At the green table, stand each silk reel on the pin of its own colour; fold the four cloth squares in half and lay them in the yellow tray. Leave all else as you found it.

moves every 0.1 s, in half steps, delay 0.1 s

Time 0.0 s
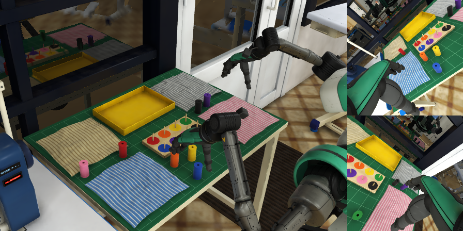C535 R565680573499600500431499573096t515488623i521606624m504606625r487607622l472604602e653671584 L523694476499600500569500428096t515512623i521394624m504394625r487393622l472396602e564702400

hold
R502492498e504488497 L502492500
R504476497e511464492 L504478497e498488502
R505456495502500502500e518442487 L504460497502500502500e499474504
R505446495e520432483 L504448497e500458502
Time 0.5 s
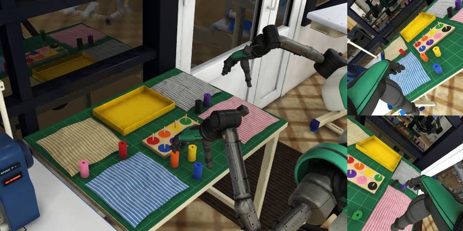C535 R566677572499600500431499573096t515488623i521606624m504606625r487607622l472604602e654667584 L524690475499600500569500428096t515512623i521394624m504394625r487393622l472396602e563701400

R504438497e517428479 L504440497e502444500
R500448500e515436482 L502448500e504446497
R498456502e513440482 L500454502e505446495
R498464502e512446486 L498462502e507452495
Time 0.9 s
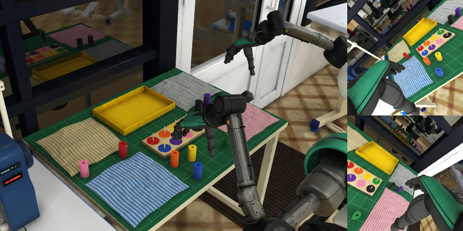C535 R566663572499600501431498572096t515488623i521606624m504606625r487607622l472604602e659649578 L524677475499600500569501428096t515512623i521394624m504394625r487393622l472396602e564687399

R498460502e512446484 L498460502e505452495
R498464500e510450484 L500462502e506454497
R498472502e508454489 L500470502e506460497
R498484502498500500500e509462491 L499482504500502500500e506472499
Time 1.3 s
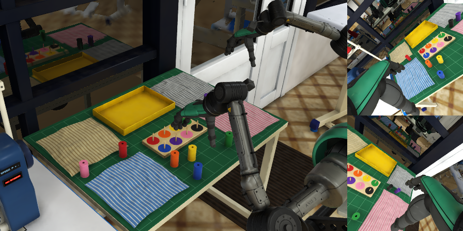C535 R566656572499600501431499572096t515488623i521606624m504606625r487607622l472604602e661638575 L524669475499600500570501428096t515512623i521394624m504394625r487393622l472396602e565677399

R499496504 L497496505498502498500e499492506
R499504504 Le495502509
hold
L500498500
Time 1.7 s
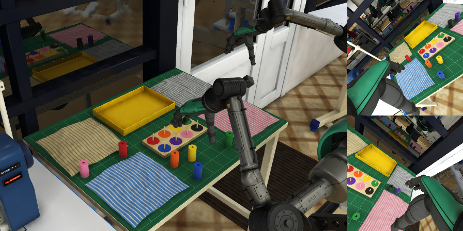C535 R565656573499600500431500572096t515488623i521606624m504606625r487607622l472604602e662636575 L523669476500600499569500428096t515512623i521394624m504394625r487393622l472396602e565676399

hold
B500501500
B502507500
B507517500
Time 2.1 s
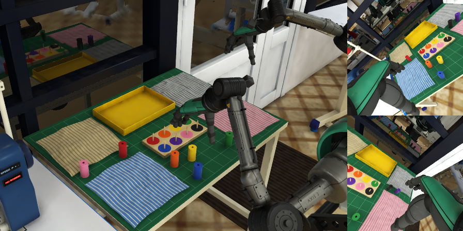C535 R565656572499600500431499572096t515488623i521606624m504606625r487607622l472604602e661636575 L523669475499600499569500428096t515512623i521394624m504394625r487393622l472396602e565676399

B512529500
B516540500
B519549499
B521555499
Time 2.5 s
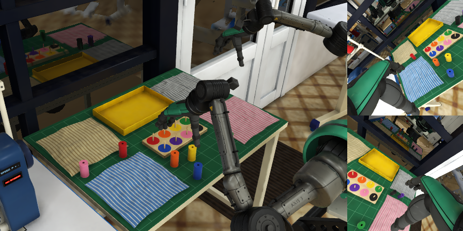C535 R552656567498600500431499573096t515488623i521606624m504606625r487607622l472604602e650636570 L510669470499600499569500428096t515512623i521394624m504394625r487393622l472396602e553676395

B522559500
B523560500
B523559499
B522555499
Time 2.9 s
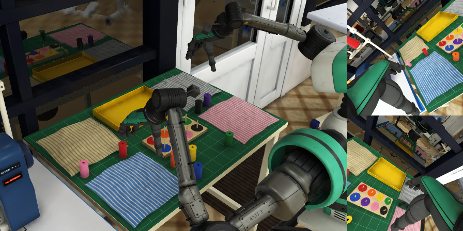C535 R526655556499600500431499573096t515488623i521606624m504606625r487607622l472604602e626636560 L484669459499600499569500428096t515512623i521394624m504394625r487393622l472396602e529676385

B519550500
R504498501500500500500 B516542500
B512532500
R508496501 B508520500
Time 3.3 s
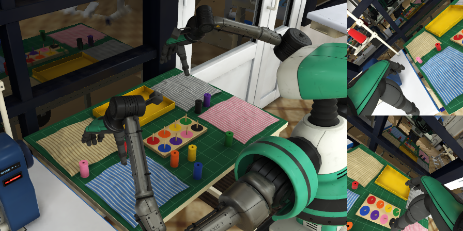C535 R505656548499600500431500573096t515488623i521606624m504606625r487607622l472604602e604636551 L463669451500600499569500427096t515512623i521394624m504394625r487393622l472396602e507676376

B504509500
hold
hold
hold
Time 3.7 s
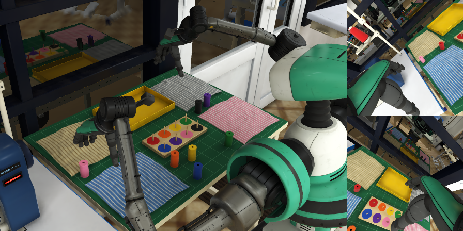C535 R503655547499600500431499573096t515488623i521606624m504606625r487607622l472604602e599636549 L461668450499600499569500427096t515512623i521394624m504394625r487393622l472396602e502676374

hold
hold
hold
hold
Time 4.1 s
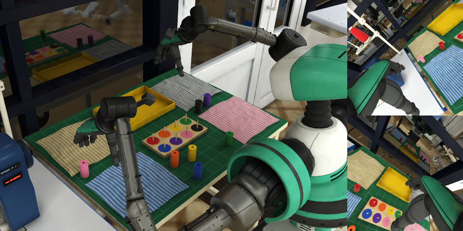C535 R502656547499600500431499573096t515488623i521606624m504606625r487607622l472604602e599636549 L460669450500600499569500427096t515512623i521394624m504394625r487393622l472396602e501676374

hold
hold
hold
Rr500499500
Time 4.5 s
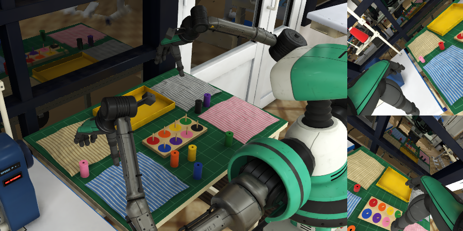C535 R503655547499600500431499573096t515488623i521606624m504606625r487607622l472604602e599636549 L460669450500600499569500427096t515512623i521394624m504394625r487393622l472396602e502676374

Ri501500500m501500500r500482501l500495503
Ri502500500r501452490l503467506
Ri502500500m502500500r502438461l507440489
Rr502458450l507444460
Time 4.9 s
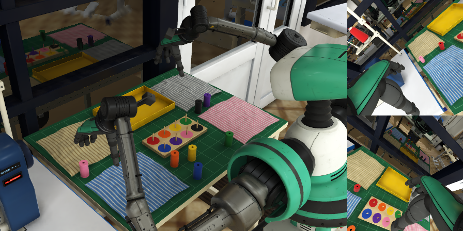C535 R503655547499600500431499573096t515488623i523605624m505606625r488569617l474581609e599636549 L460669450500600499569500427096t515512623i521394624m504394625r487393622l472396602e502676374

Rr501484463l502472455
Rr501498481l501495473
hold
Rr500500495l501500498
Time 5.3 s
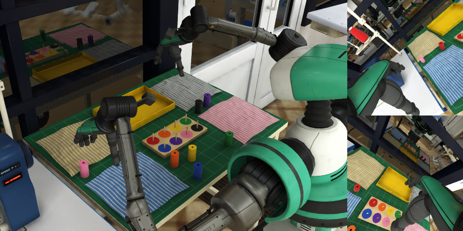C535 R503655547499600500431499573096t515488623i523606624m506606625r490540568l479538563e599636549 L460669450500600499569500427096t515512623i521394624m504394625r487393622l472396602e502676374

Rr500500498l501500498 Lr500501500
Li501500500m501500500r500518501l500505503
Rl500500498 Li502500500r500547490l503533506
Li502500500m502500500r502562461l507560489
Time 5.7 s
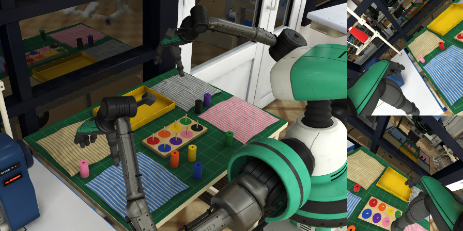C535 R503655547499600500431499573096t515488623i523606624m506606625r490540566l479538562e599636549 L460669450500600499569500427096t515512623i522395624m505394625r487406623l472400604e502676374

Lr503543450l507556460
Rl500501499 Lr502517459l502528455
Lr501502481l501504471
Lr500500494l500499492
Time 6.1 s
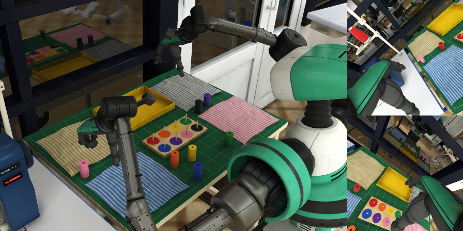C535 R503655547499600500431499573096t515488623i523606624m506606625r490540566l479539560e599636549 L460669450500600499569500427096t515512623i523394624m506394625r490460569l478461564e502676374

R502500500t500502501i500495501m500498500 Lr500500497l501500496
R506504501t500507501i500489501m500492500 Ll501500498
R512510500t500511501i501486501m500488500 Lr500500499
R524520500t500512501i501488500m500488500 Ll500500499
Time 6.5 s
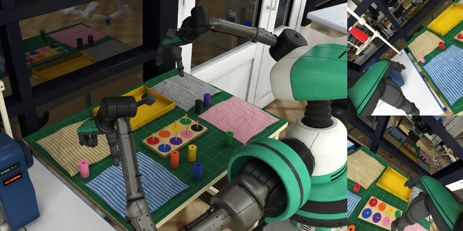C535 R504656547499600500431499573091t515493624i523597626m506601625r490540566l479539560e599636549 L460669450500600499569500427096t515512623i523394624m506394625r490460566l479461560e502676374

R535528503t500512500i500489500m500488500
R547538505t500512500i500496500m500488500
R557546506t500505500i500496500m500495500
R563550505i500500499
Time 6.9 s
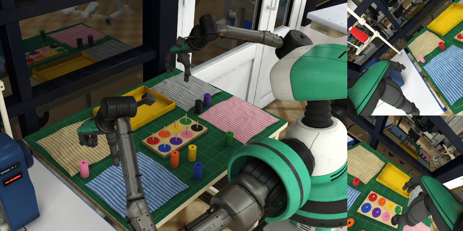C535 R512663548499600500431499573062t515508624i524585626m506585625r490540566l479539560e606639555 L460669450500600499569500427096t515512623i523394624m506394625r490460566l479461560e502676374

R563552505t500507500i500495500m500497500r500501499l500500499
R565552503t500501500i500499500m500498500r500501500l501500500
R565554503t500504500i500497500m500497500
R565554504t500499500i500501500m500499500
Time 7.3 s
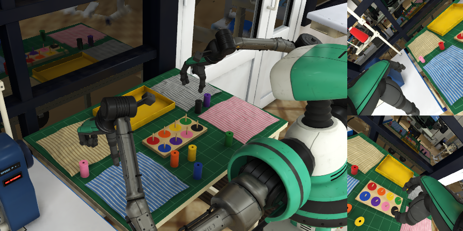C535 R527676549498600500431499573056t515511625i524582625m506583625r490540566l479539560e623646563 L460669450500600499569500427096t515512623i523394624m506394625r490460566l479461560e501676374

R565554504
R565552504
R565554504500498498500m500501500
R565554504
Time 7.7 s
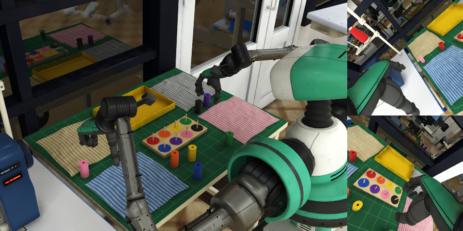C535 R540687550499600500431499573057t515511625i524583625m506582625r490541566l479539560e633651566 L460669450500600499569500427096t515512623i523394624m506394625r490460566l479461560e501676374

R563554505500500498500
R561556505
R557558504
R547564501
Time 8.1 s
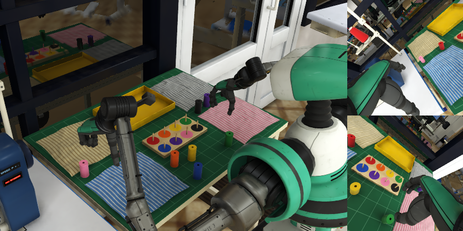C535 R555701551499600500431499572057t515511625i524583625m506583625r490541566l479539560e651658566 L460669450500600499569500427096t515512623i523394624m506394625r490460566l479461560e501676374

R534566499
R524562500500500498500
R518552499
R512536500
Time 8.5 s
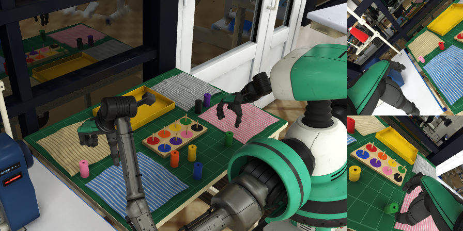C535 R560713551500600500431500572057t515511625i524583625m506583625r490541566l479539560e657663565 L460669450500600499569500427096t515512623i523394624m506394625r490460566l479461560e502676374

R508522501
R504512499
hold
hold
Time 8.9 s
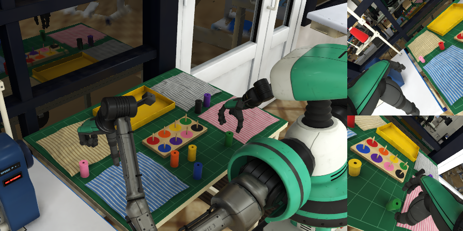C535 R562717551500600500431500572057t515511625i524583625m506583625r490541566l479539560e659665565 L460669450499600499569500427096t515512623i523394624m506394625r490460566l479461560e501676374

R500498500
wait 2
R500504500
R500510500
R500518500
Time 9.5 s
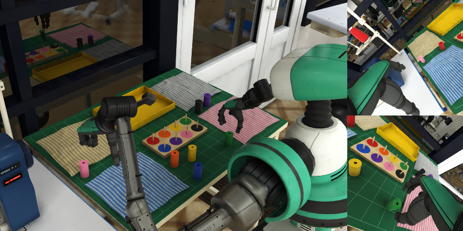C535 R562718551500600500431500572057t515511625i524583625m506583625r490541566l479539560e659665565 L460669450499600499569500427096t515512623i523394624m506394625r490460566l479461560e502676374

R502524500
R502530500
R502534502
R500532500e496504501
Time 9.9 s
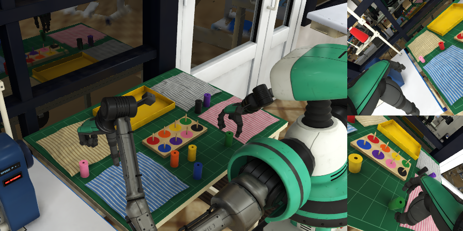C535 R562723551500600500431500572057t515511625i524583625m506583625r490541566l479539560e659667565 L460669450499600499569500427096t515512623i523394624m506394625r490460566l479461560e502676374

R502526500
R500518500
R502514500
hold
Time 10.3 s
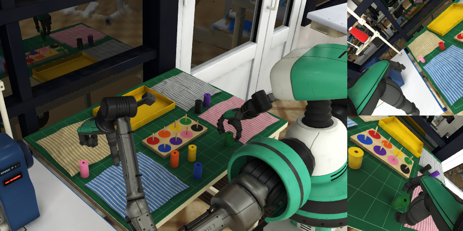C535 R562729551500600500431500572057t515511625i524583625m506583625r490541566l479539560e658668565 L460669450499600499569500427096t515512623i523394624m506394625r490460566l479461560e502676374

hold
R500500500
hold
Rt500502500i500497500m500497500
Rt500505500i500495500m500495500
Ri500495500m500495500
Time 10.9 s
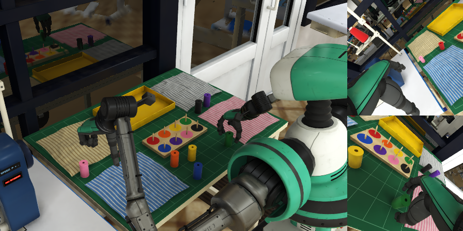C535 R562729551500600500431500572055t515512625i524581625m506582625r490541566l479539560e658668565 L460669450500600499569500427096t515512623i523394624m506394625r490460566l479461560e502676374

Rt500504500i500495500m500495500
Rt500504500i500495500m500495500
Rt500504500i500495500m500495500
Rt500504500i500495500m500495500
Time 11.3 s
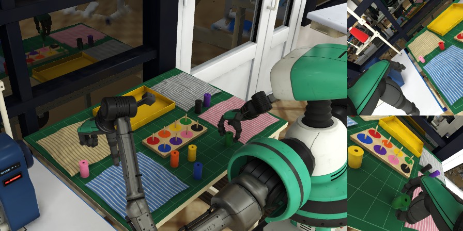C535 R562729551500600500431500572043t515517625i524575625m506575625r490541566l479539560e658668565 L460669450500600499569500427096t515512623i523394624m506394625r490460566l479461560e502676374

Rt499505500i500495500m500495500
Rt499505500i500495500m500495500
Rt500505500i500495500m500495500
Rt500505500i500495500m500495500
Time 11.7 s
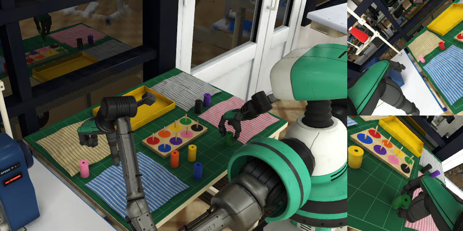C535 R562729551500600500431500572029t515523625i524568625m506568625r490541566l479539560e658668565 L460669450500600499569500427096t515512623i523394624m506394625r490460566l479461560e502676374

Rt500505500i500495500m500495500
Rt500506500i500495500m500495500
Rt500503499i500499499m500499499
Rt501507498i499498499m500498499r500500499l500500499
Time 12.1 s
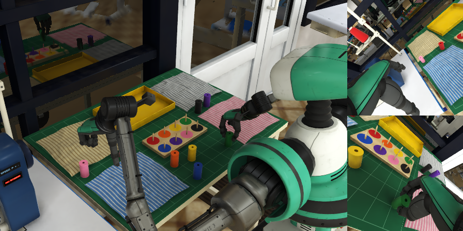C535 R562729551500600500431500572024t515525625i524564626m506564626r490541566l479539560e658668565 L460669450499600499569500427096t515512623i523394624m506394625r490460566l479461560e502676374

Rt501512497i499496499m500496498r500500497l500500497
Rt501513497i499494499m500494498
Rr500500497l501500497
Ri499493498m500493498r500500497
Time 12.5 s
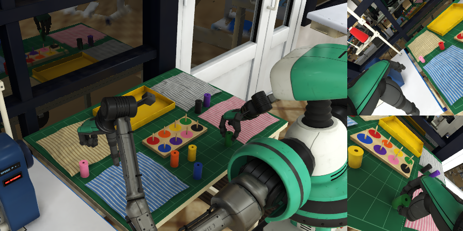C535 R562729551500600500431500572022t515527624i524564626m506565625r490540563l479539557e658668565 L460669450500600499569500427096t515512623i523394624m506394625r490460566l479461560e502676374

Rl500500498
Rr500500497l500500498
R500498500
R500492500r500501497l500501498
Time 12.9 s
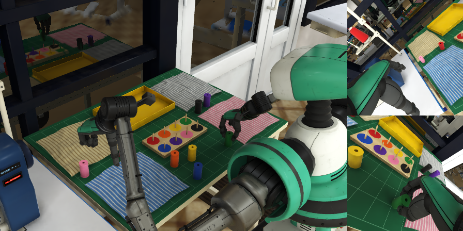C535 R562729551500600500431500572022t515527625i524564625m506564626r490540560l479540554e658668565 L460669450500600499569500427096t515512623i523394624m506394625r490460566l479461560e502676374

R500482500
R500470500
R500458500r499501498l500501498
R500444500
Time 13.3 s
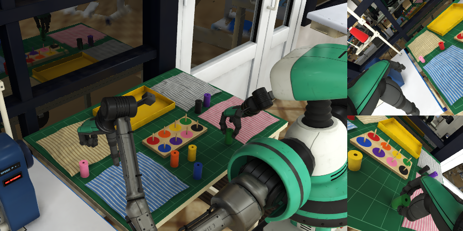C535 R562725551500600500431500572022t515527625i524564625m506564626r490541558l479541553e658667565 L460669450500600499569500427096t515512623i523394624m506394625r490460566l479461560e502676374

R498434500
R493438505r500502499
R484448513
R468466527
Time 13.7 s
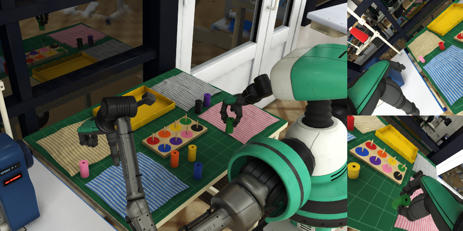C535 R561712552500600500431500572022t515527625i524564625m506564626r490543556l478541551e659663565 L460669450499600499569500427096t515512623i523394624m506394625r490460566l479461560e502676374

R453484537
R444496543500500502500
R442500545e454494507
R442500545
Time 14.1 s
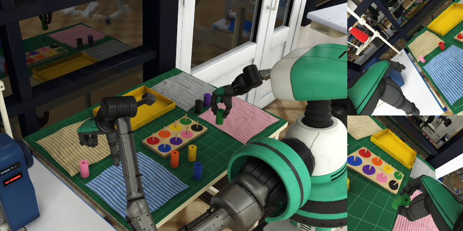C535 R549709561500600500431500572022t515527625i524564625m506564626r490543556l478541551e649661567 L460669450499600499569500427096t515512623i523394624m506394625r490460566l479461560e502676374

R442500545502500502500
R442502545
R442500545
R442500545
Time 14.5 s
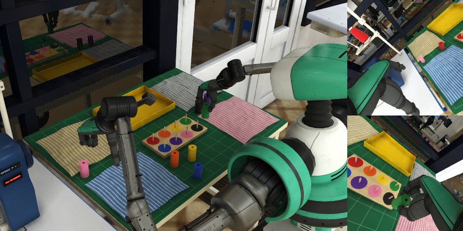C535 R538709570500600500431500572022t515527625i524564625m506564626r490543556l478541551e641661567 L460669450499600499569500427096t515512623i523394624m506394625r490460566l479461560e502676374

R442500545502500502500
R446502542
R451506540
R464514528
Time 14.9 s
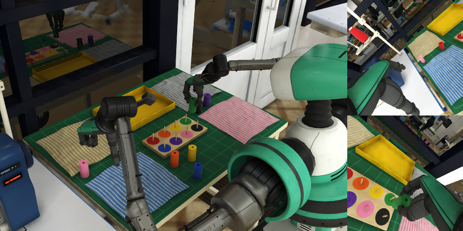C535 R526709579499600501431499572022t515527625i524564625m506564626r490543556l478541551e630662567 L460669450499600499569500427096t515512623i523394624m506394625r490460566l479461560e502676374

R478522517
R491522507
R499516504
R500508500502500502500
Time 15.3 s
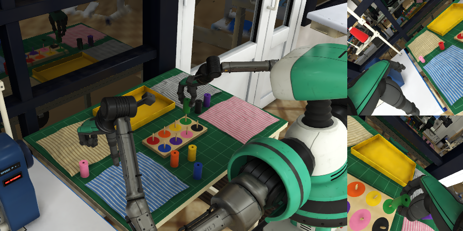C535 R521713582499600501431499572022t515527625i524564625m506564626r490543556l478541551e625664566 L460669450499600499569500427096t515512623i523394624m506394625r490460566l479461560e502676374

hold
hold
hold
R500502500
R500506500498500498500
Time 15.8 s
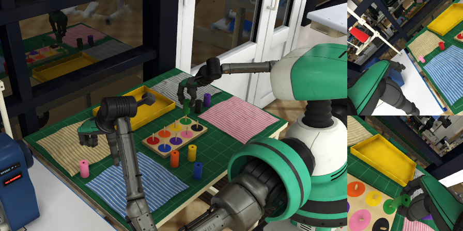C535 R521714582499600502431498572022t515527625i524564625m506564626r490543556l478541551e625664566 L460669450500600499569500427096t515512623i523394624m506394625r490460566l479461560e502676374

R500508500
R500508500
R502510500
R502510500
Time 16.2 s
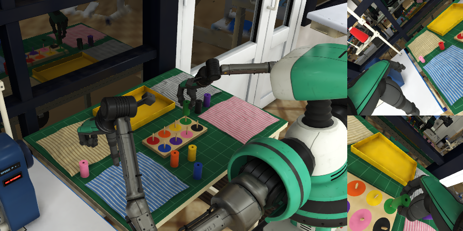C535 R521716582499600501431499572022t515527625i524564625m506564626r490543556l478541551e624665566 L460669450500600499569500427096t515512623i523394624m506394625r490460566l479461560e502676374

R500512500
R500514500
R500518500
R500518500
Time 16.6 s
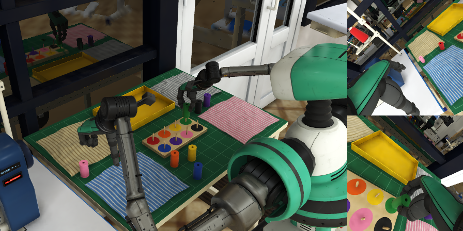C535 R521719582499600501431499572022t515527625i524564625m506564626r490543556l478541551e624666566 L460669450500600499569500427096t515512623i523394624m506394625r490460566l479461560e502676374

R500520500
R502518500
R502516500
R500512500
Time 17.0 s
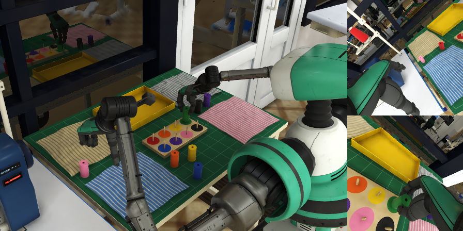C535 R521723582499600501431499572022t515527625i524564625m506564626r490543556l478541551e624668566 L460669450500600499569500427096t515512623i523394624m506394625r490460566l479461560e502676374

R500510500
R500506498
hold
R500500500
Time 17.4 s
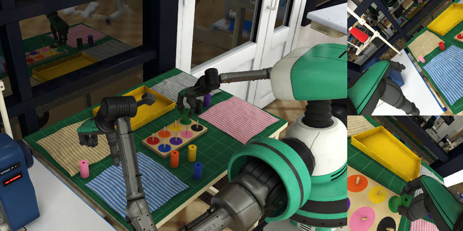C535 R521725583499600501431499572022t515527625i524564625m506564626r490543556l478541551e624668566 L460669450500600499569500427096t515512623i523394624m506394625r490460566l479461560e502676374

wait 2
Rt500509498i499496499m500495498
Rt500503499i500499499m500498499
Rt500499500i500501500m500501500
Rt500499500i500501500
Rt500499500i500502500m500502500
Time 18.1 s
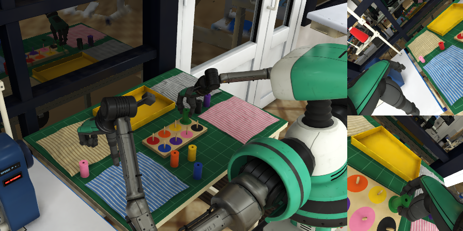C535 R521725583499600501431499572024t515526625i524565625m506565626r490543556l478541551e624668566 L460669450500600499569500427096t515512623i523394624m506394625r490460566l479461560e502676374

Rt500498500i500503500m500503500
Rt500495500i500506500m500507500r500499501l500499501
Ri500506500r500499502l501498503
Rr500498506l501498505
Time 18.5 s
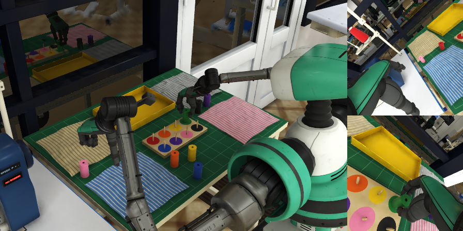C535 R521725583499600501431499572031t515523625i524569625m506569626r490543556l478541551e624668566 L460669450500600499569500427096t515512623i523394624m506394625r490460566l479461560e502676374

Rt500499500r500499504
Rr500497504
Rr500498504l500500502
hold
